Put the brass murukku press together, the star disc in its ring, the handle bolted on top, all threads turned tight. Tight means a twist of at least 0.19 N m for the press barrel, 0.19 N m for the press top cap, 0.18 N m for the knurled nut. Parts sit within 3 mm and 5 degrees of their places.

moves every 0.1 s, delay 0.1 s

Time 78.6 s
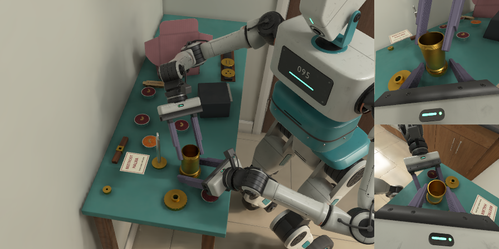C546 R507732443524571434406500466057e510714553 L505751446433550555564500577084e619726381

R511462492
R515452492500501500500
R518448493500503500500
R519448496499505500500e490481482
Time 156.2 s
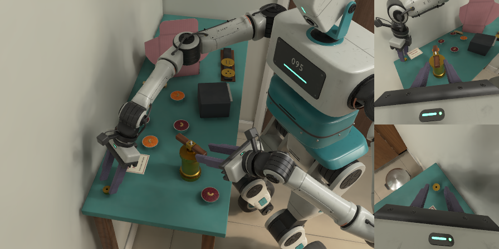C546 R441749426465591475442500581050e503676506 L514718437437550559569500573047e621710368

R497511497 L492506507
R498506498 L495503504
hold
hold
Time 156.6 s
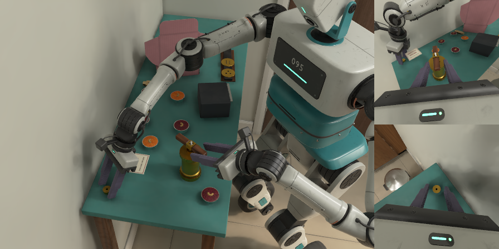C546 R440752425465591475442500581050e505678503 L512720439437550559569500573047e619711369

R500500500500500500460 L501500500500500500460
R500500501500500500460 L500500500500500500460
R500500500500500500460 L500500500500500500460
R500500500500500500462 L500500500500500500460
L500500500500500500479
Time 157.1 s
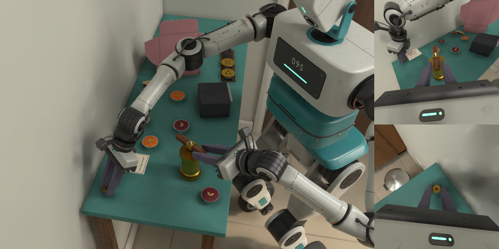C546 R440752425465591475442500581026e505678503 L512720439437550559568500573019e619711369

hold
hold
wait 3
R500483500500498500500
R502466499500496500500
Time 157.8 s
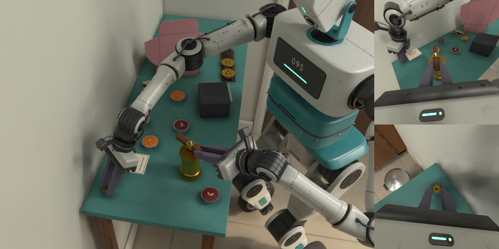C546 R441749425466591475441500581026e504677504 L512720439437550559569500573019e619711369

R511455498500492500500
R523455497500488500500
R534459500500486500500
R543466502500486499500
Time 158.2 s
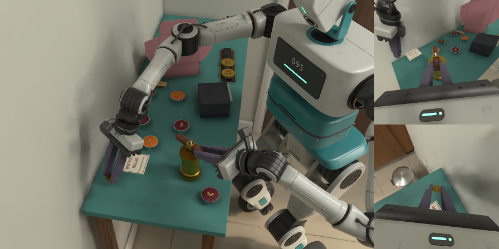C546 R447732424469590470431499572026e501669510 L512720439437550559569500573019e619711369

R548472505500486499500e493479529
R550474508501485499500e495481526
R550475511501485499500
R548474513500486499500
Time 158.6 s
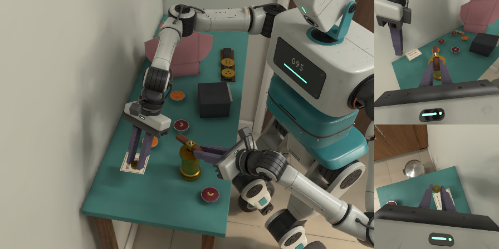C546 R471718427477590464415499553026e497659526 L512720439437550559569500573019e619711369

R547474515500486499500
R547473516501486499500
R546473519501486499500
R544475521501486499500
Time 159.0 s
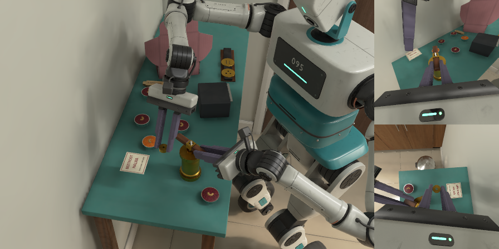C546 R488708433483590460407499537026e497655533 L512720439437550559569500573019e619711369

R540485523500487499500
R535497522500488499500
R523514516501492499500e500504514
R511525508501495499500
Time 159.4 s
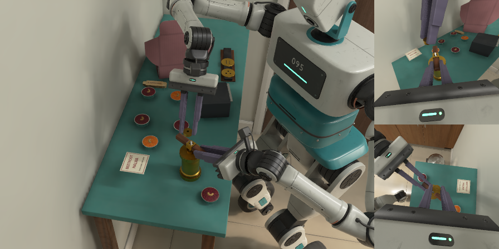C546 R505705443491590458402499519026e498653544 L512720439437550559568500573019e619711369

R503520502
hold
R500501500
hold
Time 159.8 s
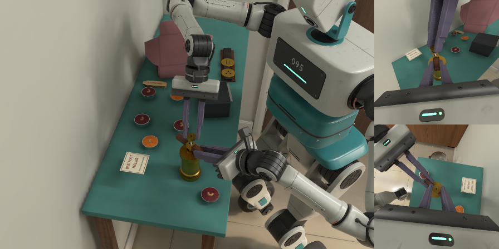C546 R506710443493591458401500516026e497656545 L512720439437550559568500573019e619712369

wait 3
R500503501
R500506501
R500507501
R500507500
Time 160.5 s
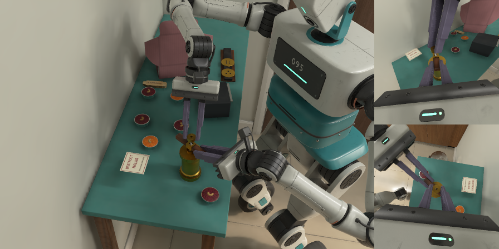C546 R506712444493591458401500517026e497657545 L512720439437550559568500573019e619712369

R500506500
R500505500
R500503500
hold
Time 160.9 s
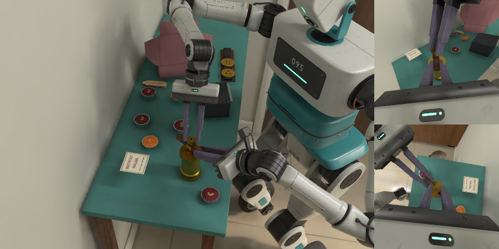C546 R506714444493591458401500517026e497658545 L512720439437550559568500573019e619712369

R500501500
hold
hold
R500501500500500500510
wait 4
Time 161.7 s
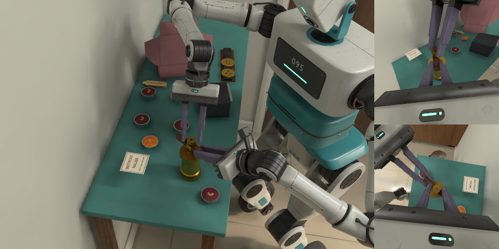C546 R506714444493591458401500517036e497658545 L512720439437550559568500573019e619712369

hold
R500500500503500500500
R500500500507500499500
R500499500512500498500
R500499500515500497500
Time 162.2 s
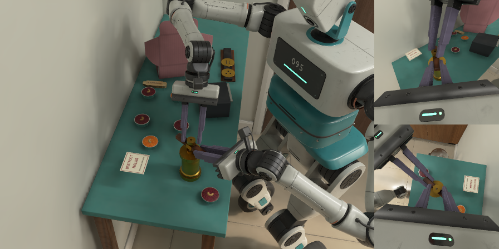C546 R506714444494593465401500516036e497656539 L512720439437550559568500573019e619712369

R500501500517500497500
R500503501517500498500
R500503501516500498500
R501502501513500498500
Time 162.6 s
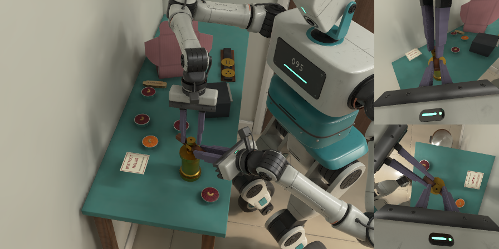C546 R506715444499599489401500516036e499652524 L512720439437550559568500573019e619712369

R501502500508500499500
R500501500
R500500501501500500500
hold
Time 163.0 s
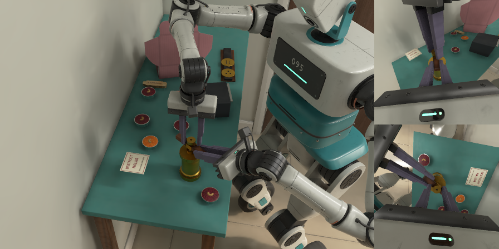C546 R506715444500600500401500516036e500652519 L512720439437550559568500573019e619712369

R500500500500500500464
hold
hold
hold
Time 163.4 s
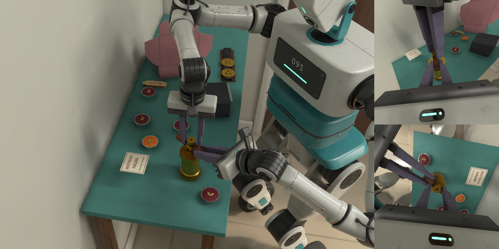C546 R506715444500600500401500516026e500652519 L512720439437550559568500573019e619712369

hold
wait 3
R500500499500523500500
R500500499500546500500
R500500500500554501500
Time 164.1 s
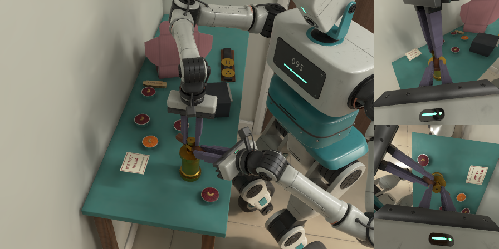C546 R506715444500600500408500539026e500651519 L512720439437550559568500573019e619711369

R500500500500555501500e502490501
R499500500500555500500
R499500500500555500500
R500500500500555500500 L500500500
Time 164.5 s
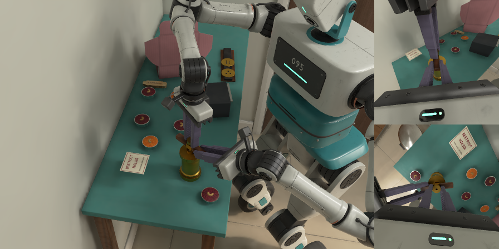C546 R506715444500600500466500594026e501647519 L512720439437550559568500573019e619711369

R500500500500555500500
R500500500501555500500
R500500500501555500500
R500500501500555500500e504489499
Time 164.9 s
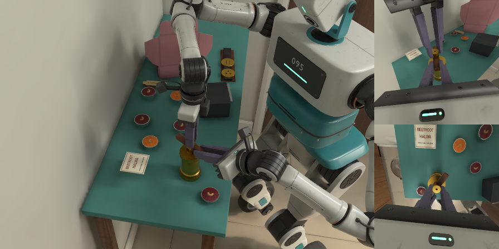C546 R506715444500600500547500588026e502644519 L512720439437550559568500573019e619711369

R500500501500551500510
R500500501501535500500
R500500500501517500500
hold
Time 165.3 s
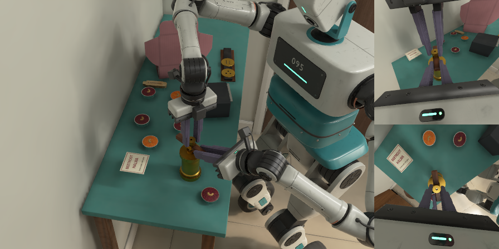C546 R506716444500600500590500544026e503641519 L512720439437550559569500573019e619711369

hold
hold
hold
hold
R500500500500479500500
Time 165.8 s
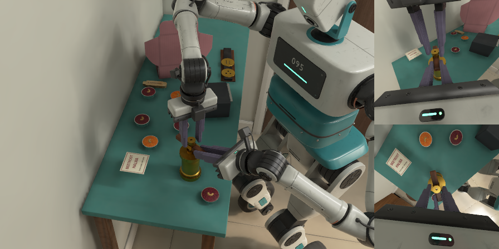C546 R506715444500600500590500543036e503641518 L512720439437550559568500573019e619711369

R500500500500458500500
R500500500500450500500
R500500500500449500500
R500500500500449500500
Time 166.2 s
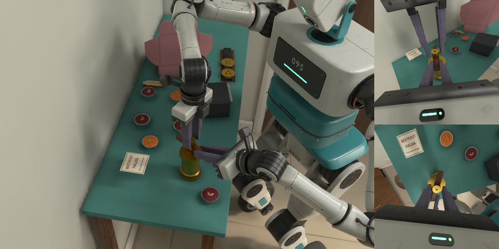C546 R506715444500600500551500586036e503644519 L512720439437550559568500573019e619711369

R500500501500449500500
R500500500500449500500
R500499500500449500500
R500500500500449500500
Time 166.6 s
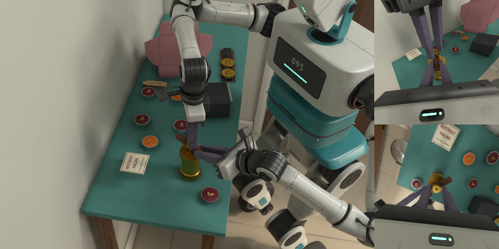C546 R506715444500600500467500594036e501648519 L512720439437550559568500573019e619711369

R499500500500450500500
R500500500500450500500
R500500500500449500500e499504501
R500500500500449500500
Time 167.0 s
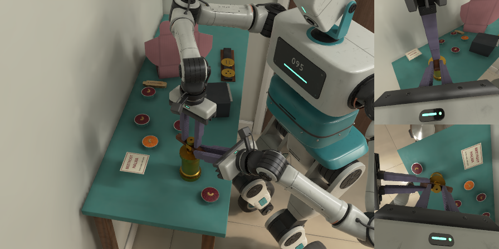C546 R506715444500600500411500545036e500651519 L512720439437550559568500573019e619711369

R500500500500449500500
R500500500500449500500
R500500500500449500500
R500500500500450500500
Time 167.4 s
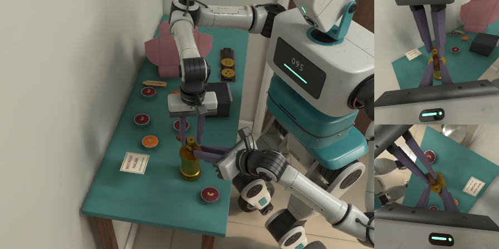C546 R506715444500600500404500471036e500653519 L512720439437550559568500573019e619711369

R500500500500450500500
R500500500500449500500
R500500500500452500464e500501499
R500500500500468500500
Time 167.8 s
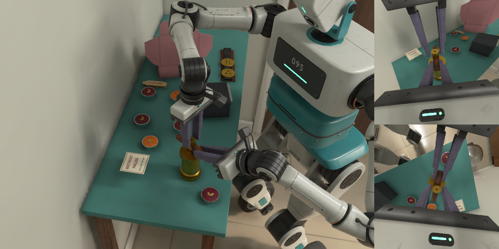C546 R506715444500600500450500413036e500655519 L512720439437550559568500573019e619711369

R500500500500485500500
R500500500500497500500
R500500500500507500500
R500500500500525500500
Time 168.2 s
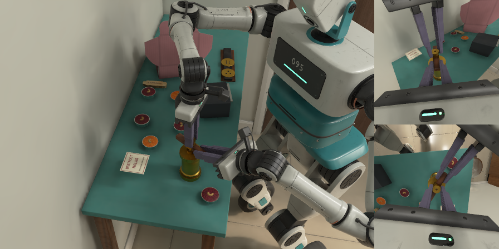C546 R506715444500600500460500408025e500655519 L512720439437550559568500573019e619711369

R500500500500542500500
R500500500500549500500
R500500500500550500500
R500500500500550500500
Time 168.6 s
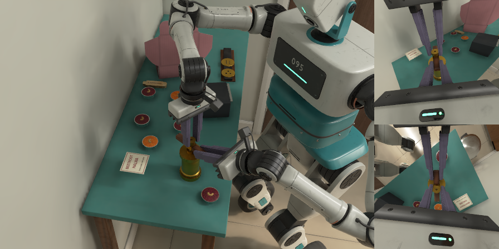C546 R506715444500600500410500457025e500654519 L512720439437550559568500573019e619711369

R500500500500550500500
R500500500500550500500e502491499
R500500500500550500500
R500500500500550500500
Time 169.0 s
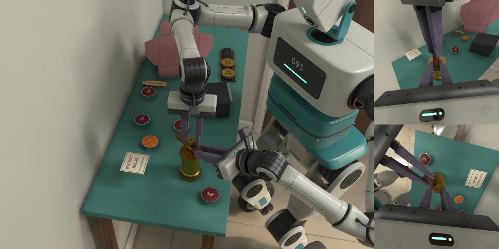C546 R506715444500600500405500530025e500651519 L512720439437550559568500573019e619711369

R500500500500550500500
R500500500500550500500
R500500500500550500500
R500500500500550500500
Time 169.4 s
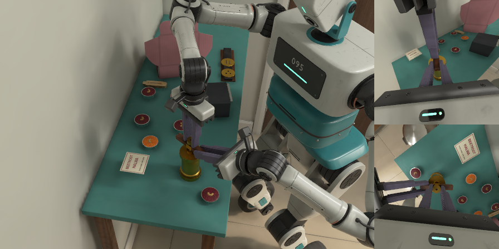C546 R506715444500600500451500587025e501648519 L512720439437550559568500573019e619711369

R500500500500550500500
R500500500500551500500
R500500500500551500500
R500500500500550500500e503490500
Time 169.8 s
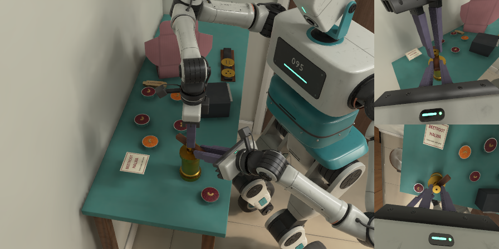C546 R506715444500600500525500597025e502646519 L512720439437550559568500573019e619711369

R500500500500550500500
R500500500500550500500
R500500500500547500511
R500500500500532500500
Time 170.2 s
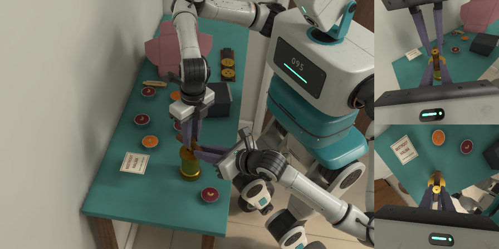C546 R506715444500600500579500561025e503643519 L512720439437550559568500573019e619711369

R500500500500515500500
R500500500500505500500
hold
hold
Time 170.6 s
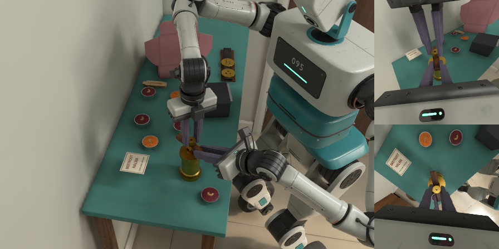C546 R506715444500600500591500542029e503642519 L512720439437550559568500573019e619711369

hold
hold
hold
R500500500500479500500
R500500500500458500500
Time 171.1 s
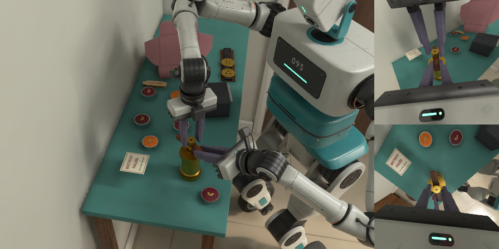C546 R506715444500600500585500553036e503642519 L512720439437550559568500573019e619711369

R500500500500450500500
R501501500500449500500
R500501500500449500500
R500500500500449500500
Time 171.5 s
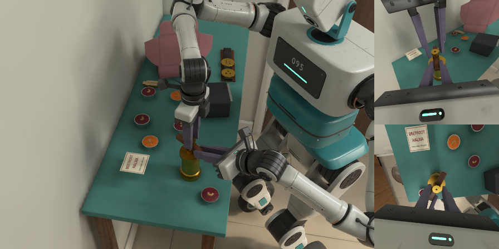C546 R506716444500600500533500594036e502645519 L512720439437550559568500573019e619711369

R499500500500449500500
R500500500500449500500
R500500500500450500500
R500500500500450500500e499504501
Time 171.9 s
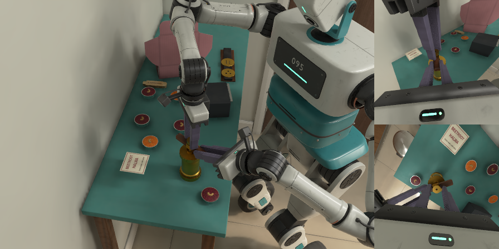C546 R506716444500600500450500587036e501649519 L512720439437550559568500573019e619711369

R500500500500449500500
R500500500500449500500
R500500500500449500500
R500500500500449500500
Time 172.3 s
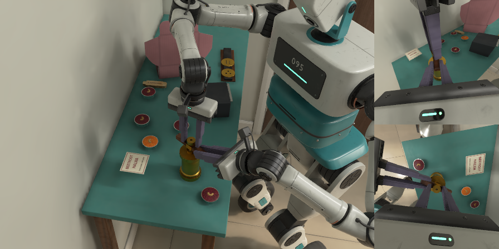C546 R506716444500600500404500527036e500651519 L512720439437550559568500573019e619711369

R500500500500449500500
R500500500500450500500
R500500500500450500500
R500500500500449500500
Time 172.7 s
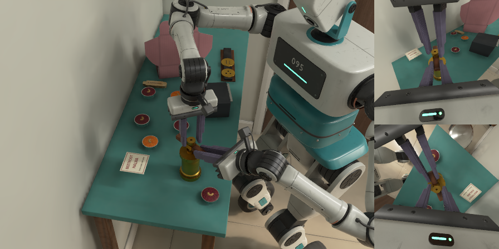C546 R506715444500600500412500453036e500654519 L512720439437550559568500573019e619711369

R500500500500449500500e500501499
R500500500500452500464
R500500500500468500500
R500500500500485500500
